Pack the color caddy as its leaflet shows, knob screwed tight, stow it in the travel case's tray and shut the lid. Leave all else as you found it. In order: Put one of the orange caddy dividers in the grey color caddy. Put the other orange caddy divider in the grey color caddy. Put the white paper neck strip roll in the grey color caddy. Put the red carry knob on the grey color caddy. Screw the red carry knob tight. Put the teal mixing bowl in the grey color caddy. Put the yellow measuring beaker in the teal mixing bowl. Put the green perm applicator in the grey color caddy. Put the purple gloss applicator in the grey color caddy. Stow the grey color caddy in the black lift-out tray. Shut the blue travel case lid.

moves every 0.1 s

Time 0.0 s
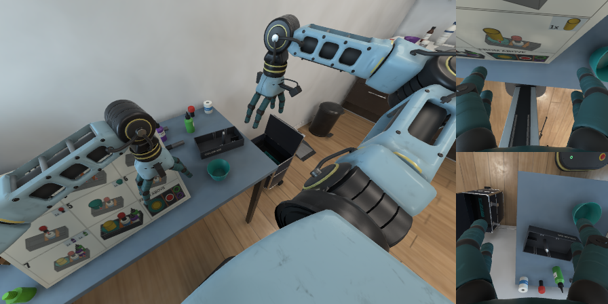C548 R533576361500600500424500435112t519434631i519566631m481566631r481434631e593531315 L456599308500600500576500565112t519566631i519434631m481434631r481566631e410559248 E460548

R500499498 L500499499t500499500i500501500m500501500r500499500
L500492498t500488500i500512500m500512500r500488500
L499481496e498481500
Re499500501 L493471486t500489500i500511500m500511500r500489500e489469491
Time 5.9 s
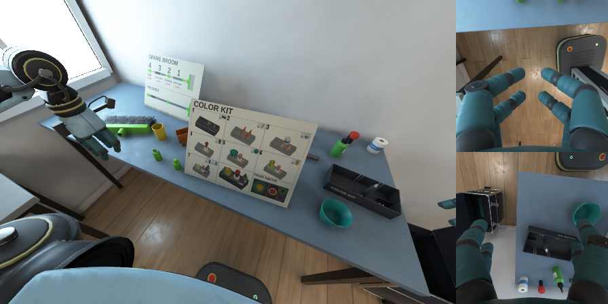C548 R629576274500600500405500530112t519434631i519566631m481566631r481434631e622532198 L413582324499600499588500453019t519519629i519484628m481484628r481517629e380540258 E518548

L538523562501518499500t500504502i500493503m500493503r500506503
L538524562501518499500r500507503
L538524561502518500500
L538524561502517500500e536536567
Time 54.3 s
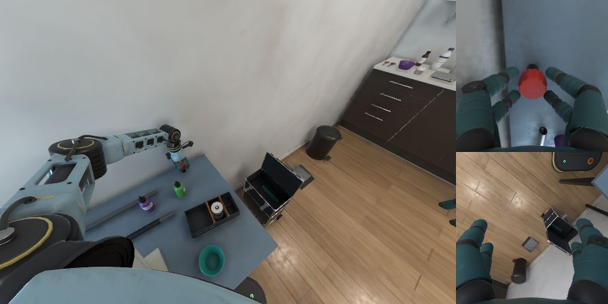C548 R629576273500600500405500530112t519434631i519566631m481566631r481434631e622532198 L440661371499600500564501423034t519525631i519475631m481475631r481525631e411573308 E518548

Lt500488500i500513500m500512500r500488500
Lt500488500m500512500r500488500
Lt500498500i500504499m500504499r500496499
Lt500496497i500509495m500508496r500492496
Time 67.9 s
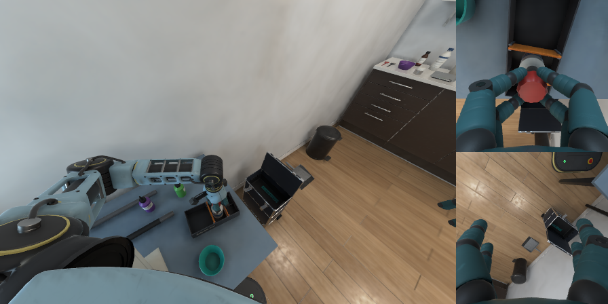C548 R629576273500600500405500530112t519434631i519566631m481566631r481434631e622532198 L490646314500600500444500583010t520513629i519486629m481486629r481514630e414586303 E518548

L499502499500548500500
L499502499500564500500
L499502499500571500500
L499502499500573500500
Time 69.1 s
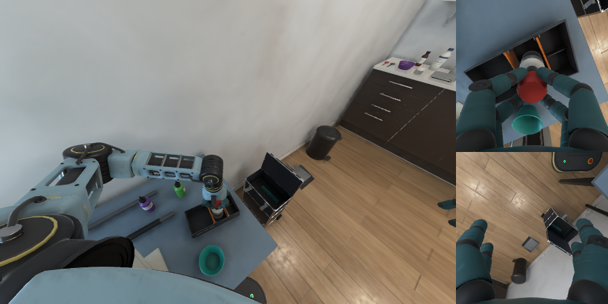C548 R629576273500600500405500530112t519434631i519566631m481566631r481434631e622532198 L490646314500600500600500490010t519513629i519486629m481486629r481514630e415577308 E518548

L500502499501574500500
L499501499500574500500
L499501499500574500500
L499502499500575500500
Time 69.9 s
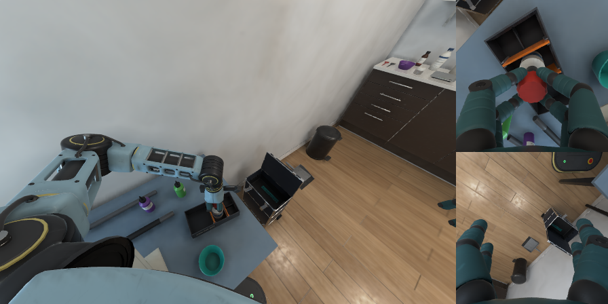C548 R629576273500600500405500530112t519434631i519566631m481566631r481434631e622532198 L490646314500600500496500400010t519513629i519486629m481486629r481514630e416572311 E518548

L499502498500575500500
L499502498500575500500
L499502498500574500500
L499502499500574500500
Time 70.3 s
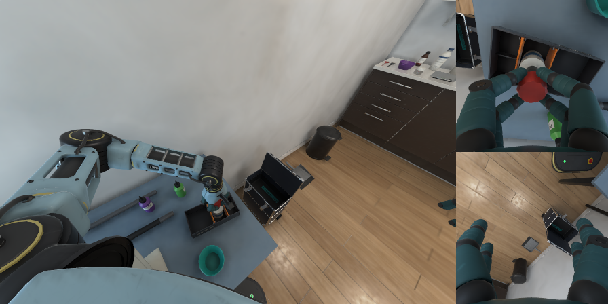C548 R629576273500600500405500530112t519434631i519566631m481566631r481434631e622532198 L490646314500600501425501434010t519513629i519486629m481486629r481514630e416569312 E518548

L499502499500568500500
L499502499499548500500
Lt498476487i501538473m501538473r501461471
hold
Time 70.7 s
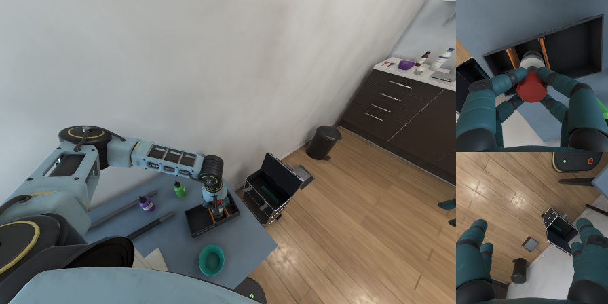C548 R629576273500600500405500530112t519434631i519566631m481566631r481434631e622532198 L490646314501600500401501486010t519513629i519486629m481486629r481514630e417567313 E518548

L499502498500504500500i501538473m501538473r501461471
Li501538473m501538473r501461471
Li501538473m501538473r501461471
Li501538473m501538473r501461471
Lt499483492i501527484m501527484r501471483
Lt500496498i500507497m500507497r500493497
Lt500502500i500498500m500498500r500502500
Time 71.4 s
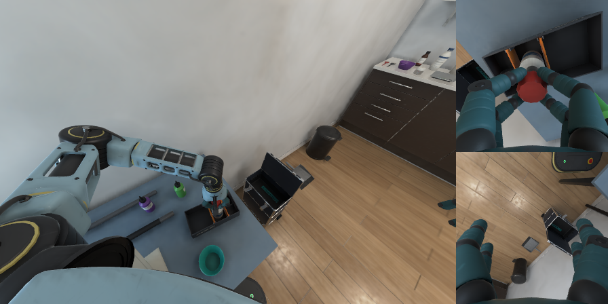C548 R629576273500600500405500530112t519434631i519566631m481566631r481434631e622532198 L490646314501600500401501489014t520515629i519485629m481485629r481516630e417567313 E518548

Lt500503500i500497500m500497500r500503500
Lt499505500i500495500m500495500r500505500
Lt499507501i500493501m500493501r500507501
L499501499t499509502i500491502m500492502r500508502
Lm500493502r500508502
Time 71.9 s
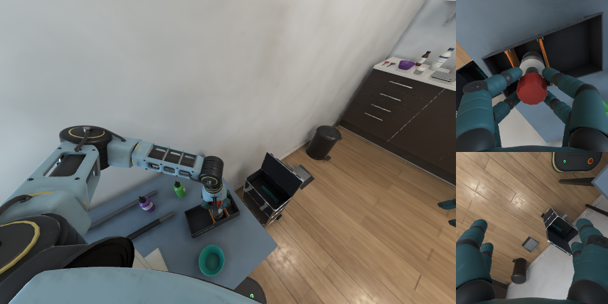C548 R629576273500600500405500530112t519434631i519566631m481566631r481434631e622532198 L490647314500600500401501490027t519522630i519479630m481479630r481522630e417567313 E518548

L499498500500498500500t500503501i500497501m500497501r500503501
L499497500500491500500
L499495499500479500500t500499500r500499500
L499496499500461500500
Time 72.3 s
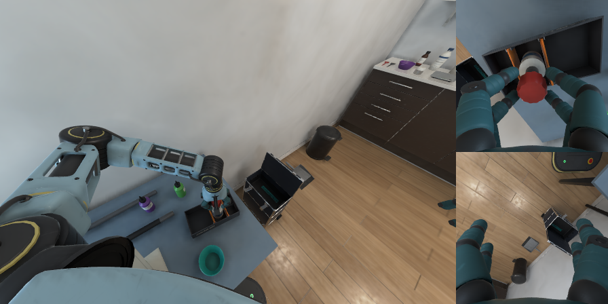C548 R629576273500600500405500530112t519434631i519566631m481566631r481434631e622532198 L490646314500600500401500485033t519525631i519475631m481475631r481525631e417567313 E518548

L499497499500445500500
L499499499500435500500
L499500499500430500500
L499500500500429500500
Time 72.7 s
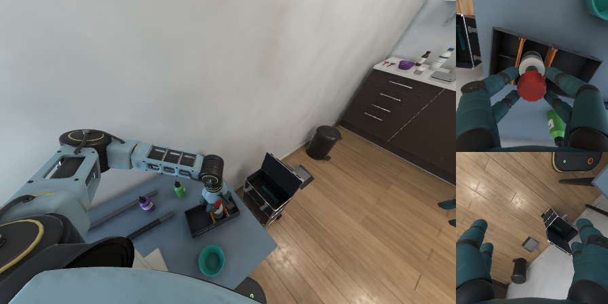C548 R629576273500600500405500530112t519434631i519566631m481566631r481434631e622532198 L490645314500600500432500427032t519524631i519476631m481475631r481525631e416570312 E518548

L499500500500428500500
L499500500500428500500
L499500499500428500500
L499500499500428499500
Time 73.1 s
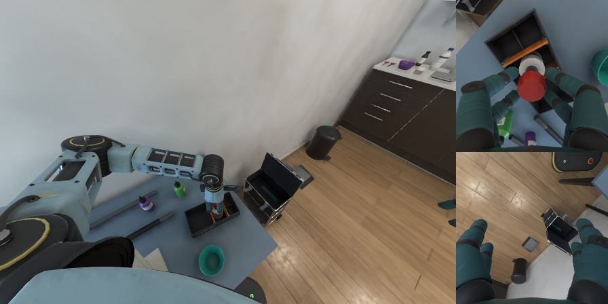C548 R629576273500600500405500530112t519434631i519566631m481566631r481434631e622532198 L490645314500600500504500400032t519524631i519476631m481475631r481525631e415573310 E518548

L498500499500428500500
L499500499501428500500
L499500499501428500500
L499500499501428500500
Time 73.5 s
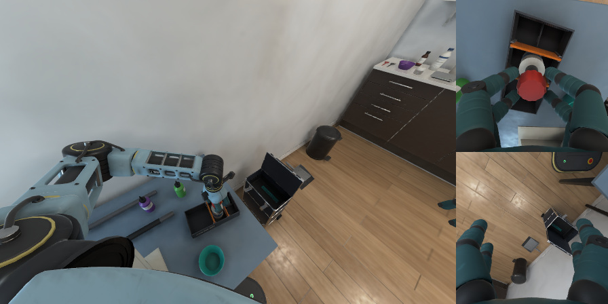C548 R629576273500600500405500530112t519434631i519566631m481566631r481434631e622532198 L490645314500600500574500432032t519524631i519476631m481475631r481525631e415576309 E518548

L499500499500428500500
L499500500500428500500
L499499500500428500500
L499499499500428500500
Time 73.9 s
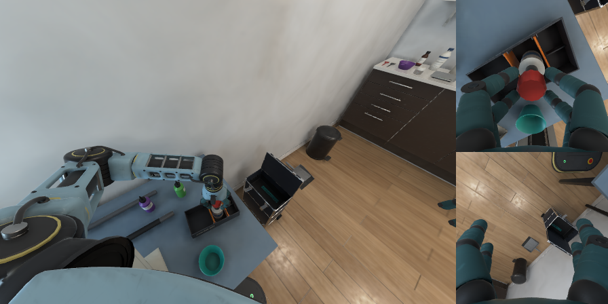C548 R629576273500600500405500530112t519434631i519566631m481566631r481434631e622532198 L490645314500600500600500495032t519524631i519476631m481475631r481525631e414580307 E518548

L499500499500428500500
L499500499500428500500
L499500499500428500500
L499500499500428500500
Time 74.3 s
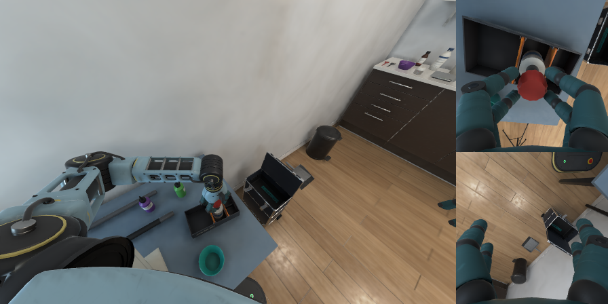C548 R629576273500600500405500530112t519434631i519566631m481566631r481434631e622532198 L490645314500600500574500567032t519524631i519476631m481475631r481525631e414583305 E518548

L499500499500428500500
L499500499500428500500
L499500499500428500500
L499500500500428500500
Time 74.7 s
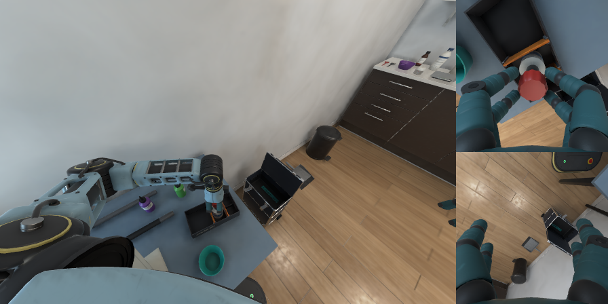C548 R629576273500600500405500530112t519434631i519566631m481566631r481434631e622532198 L490645314500600500495500600032t519524631i519476631m481475631r481525631e414587302 E518548

L499500500500435500500t500496500i500505500m500505500r500494500
L499500499500454500500
L499500499t500496500m500505500
Lt500496500i500505500m500505500r500494500
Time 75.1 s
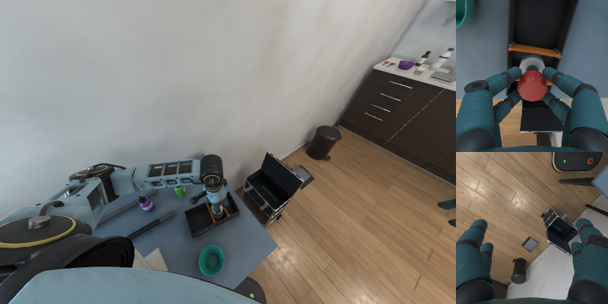C548 R629576273500600500405500530112t519434631i519566631m481566631r481434631e622532198 L490645314500600500441500581024t519520631i519480631m481479631r481520631e414590300 E518548

Lt500496500i500505500m500505500
Lt500496500m500505500r500499499
L499500499t500494498i500510496m500511496r500488495
L499501499t500484492i500525487m500525487r500472486
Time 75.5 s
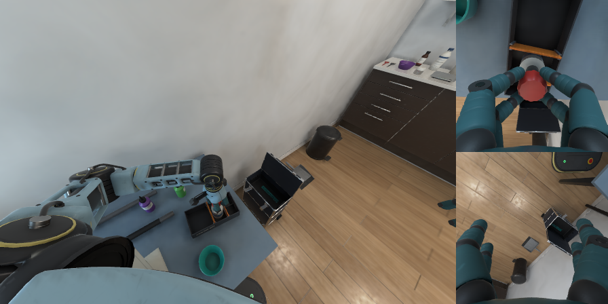C548 R629576273500600500405500530112t519434631i519566631m481566631r481434631e622532198 L490645314500600500439500580017t519517631i519484631m481484631r481517631e414591300 E518548

L499502499t500480490i500530483m500530483r500467482
L499503499t500482492i500528485m500528485
L499503499t499482491i500529483m500529483r500468481
L499503499t499480490i500533480m500533480r500464478
Lt499477487i500537475m500537475r500461473
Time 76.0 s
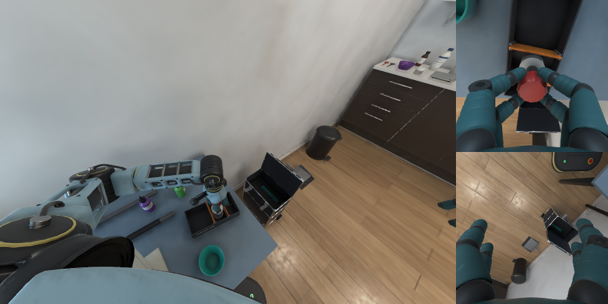C548 R629576273500600500405500530112t519434631i519566631m481566631r481434631e622532198 L490646314500600500440500580012t519514629i519486629m481486630r481515630e414591300 E518548

L499503499t499474485i500540470m500540470r500458468
L499503499500506500500i500541470r500457468
L499502499500526500500i500540470
L499502499500548500500
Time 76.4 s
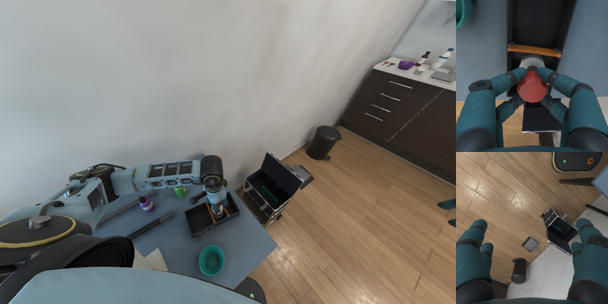C548 R629576273500600500405500530112t519434631i519566631m481566631r481434631e622532198 L490646314500600500445500584011t520513628i519486629m481487629r481515630e414590300 E518548

L499502499500564500500
L499502499500571500500
L499502499500573500500
L499502499501574500500
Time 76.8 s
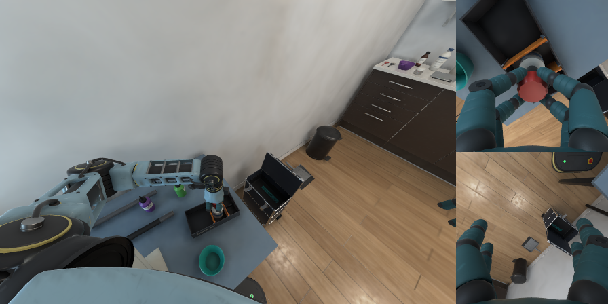C548 R629576273500600500405500530112t519434631i519566631m481566631r481434631e622532198 L490646314501600500523500597011t520513628i519486629m481487629r481515630e414587303 E518548

L499502499501574500500
L499502499501574500500
L499502499500574501500
L499502499500575501500
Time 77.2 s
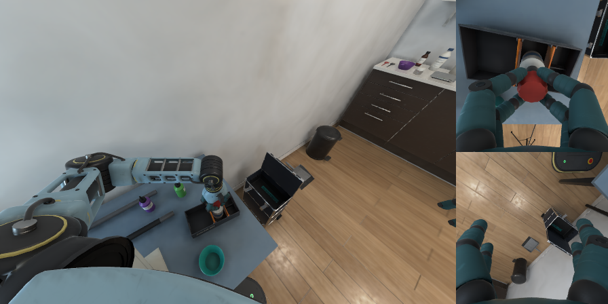C548 R629576273500600500405500530112t519434631i519566631m481566631r481434631e622532198 L490646314500600500580500559011t520513628i519486629m481487629r481515630e414583305 E518548

L500502499500575500500
L500502499500575500500
L500502499500574500500
L500502499501574500500
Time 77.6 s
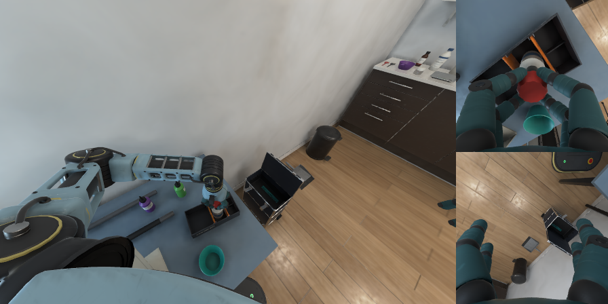C548 R629576273500600500405500530112t519434631i519566631m481566631r481434631e622532198 L490646314500600500596500473011t520513628i519486629m481487629r481514630e415580307 E518548

L499502499500574499500
L499502499500575499500
L499502499500575500500
L499502499500575500500
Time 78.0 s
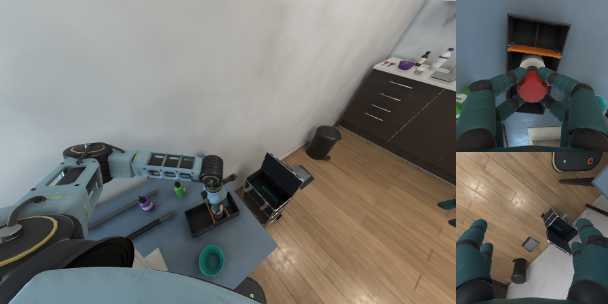C548 R629576273500600500405500530112t519434631i519566631m481566631r481434631e622532198 L490646314500600500547500412011t520513628i519486629m481487629r481514630e415577308 E518548

L500502498500574500500
L499502498500574499500
L499502498500574499500
L499502498500575500500
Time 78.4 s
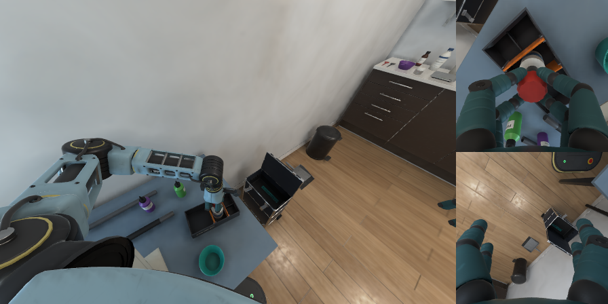C548 R629576273500600500405500530112t519434631i519566631m481566631r481434631e622532198 L490646314500600500479500402011t520513628i519486629m481487629r481514630e415574310 E518548

L499502498500575500500
L499502498500575500500
L499502498500574500500
L499502499500567500500
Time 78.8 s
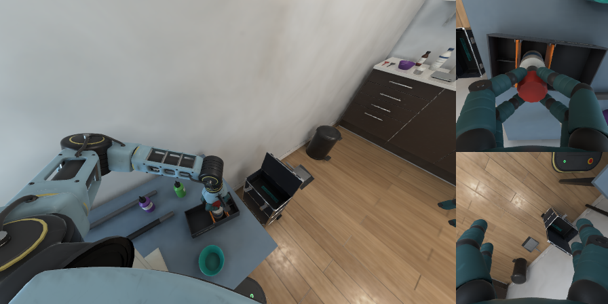C548 R629576273500600500405500530112t519434631i519566631m481566631r481434631e622532198 L490646314500600501410501456011t520513628i519486629m481487629r481514630e416572311 E518548

L499502499500547500500
L499502499499527500500
hold
hold
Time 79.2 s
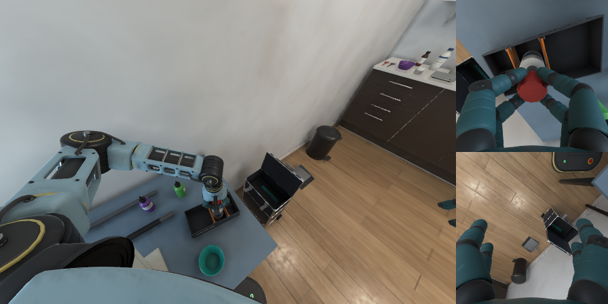C548 R629576273500600500405500530112t519434631i519566631m481566631r481434631e622532198 L490646314500600500401500486011t520513628i519486629m481487629r481514630e416570312 E518548

L499502499500501500500i501540469m501539470r501458467
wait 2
Lt499483492i501529483m501528483r501469482
Lt500496498i500508497m500507497r500492497
Lt500502500i500498500m500498500r500501500
Lt500503500i500497500m500497500r500503500
Lt500504500i500496500m500496500r500504500
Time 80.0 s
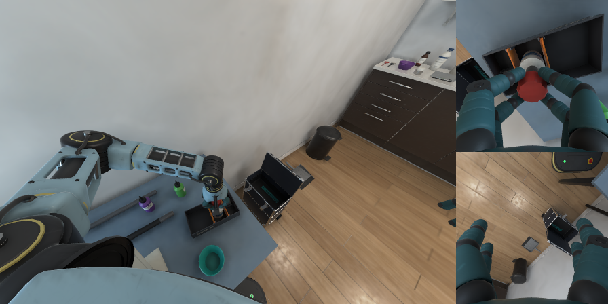C548 R629576273500600500405500530112t519434631i519566631m481566631r481434631e622532198 L490646314500600500401500486016t520516629i519483629m481485629r481517630e416570312 E518548

hold
Lm500497500
Lm500498500
L499499499500498500500
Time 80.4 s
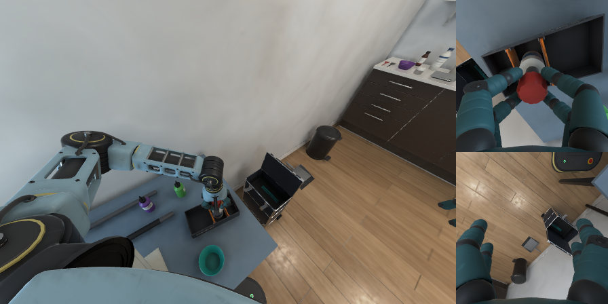C548 R629576273500600500405500530112t519434631i519566631m481566631r481434631e622532198 L490647314500600500401500486022t520519629i519481630m481481629r481520630e416570312 E518548

L499497499500491500500
L499496499500479500500
L499497499500461500500i500499500m500499500r500501500
L499498499500445500500t499503502i500497501m500497501r500502501
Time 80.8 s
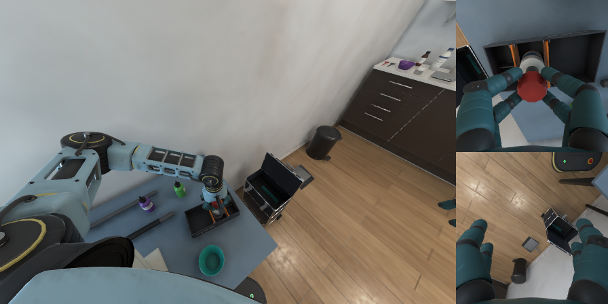C548 R629576273500600500405500530112t519434631i519566631m481566631r481434631e622532198 L490646314500600500405500468022t520519629i519480630m481480629r481520630e416571311 E518548

L499499499500435500500t499504502m500496501r500503501
L499499499500431500500i500497501
L499500499500429499500t499502501m500498501
L498500499500429499500t500502500
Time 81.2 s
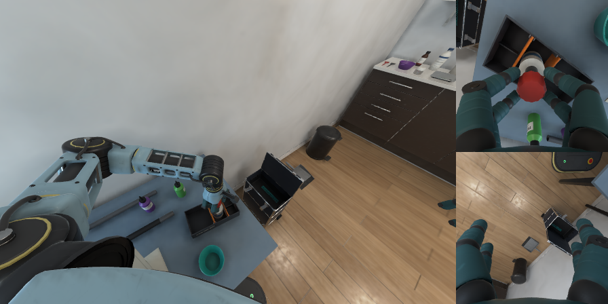C548 R629576273500600500405500530112t519434631i519566631m481566631r481434631e622532198 L490646314500600500450500413029t519522631i519478631m481477630r481523631e415574310 E518548

L498500500500429500500i500499500r500501500
L499500500500429500500t500501500m500499500
L499500499500428500500
L499500499500428500500
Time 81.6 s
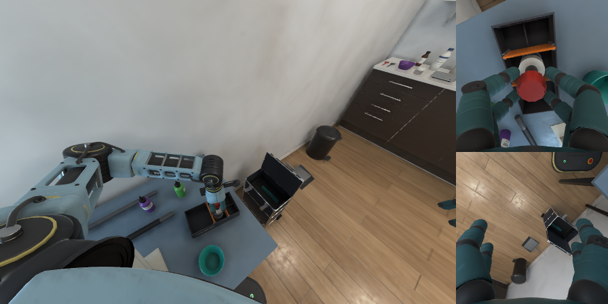C548 R629576273500600500405500530112t519434631i519566631m481566631r481434631e622532198 L490646314500600500526500403031t519524631i519477631m481476631r481524631e415577308 E518548

L499500499501428500500
L499500500500429500500
L499500499500429500500
L499500499500429500500
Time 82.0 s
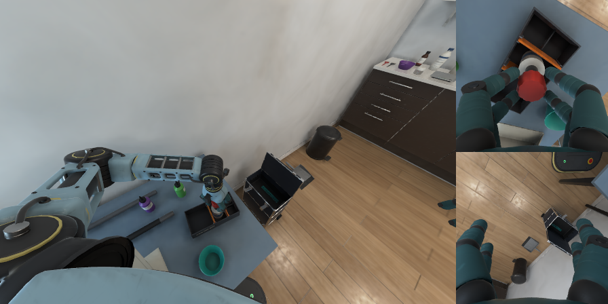C548 R629576273500600500405500530112t519434631i519566631m481566631r481434631e622532198 L490646314500600500591500458031t519524631i519477631m481476631r481524631e414580307 E518548

L499500499500428500500
L499500499501428500500
L499500499500428500500
L499500499500429500500
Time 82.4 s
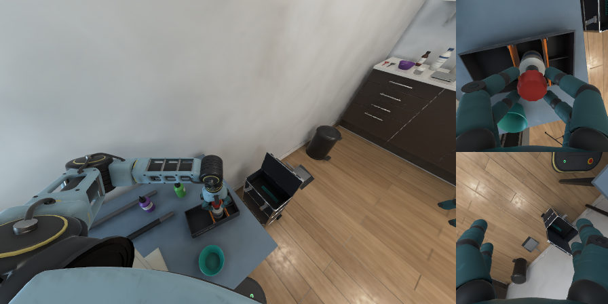C548 R629576273500600500405500530112t519434631i519566631m481566631r481434631e622532198 L490646314500600500594500535031t519524631i519477631m481476631r481524631e414584304 E518548

L499500500500429500500
L499500499500429500500
L499499499500428500500
L499499499500428500500
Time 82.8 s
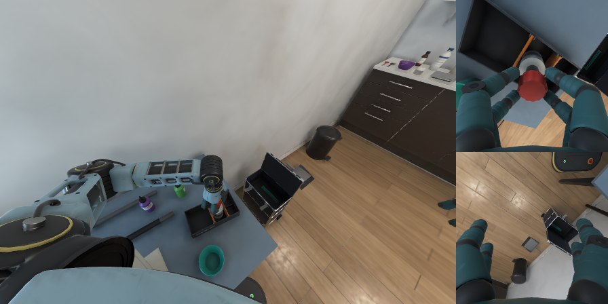C548 R629576273500600500405500530112t519434631i519566631m481566631r481434631e622532198 L490646314500600500542500591031t519524631i519477631m481476631r481524631e414588302 E518548

L499500500500428500500
L499500500500429500500
L499500500500429500500
L499500499500435500500t500495500i500504500m500504500r500495500
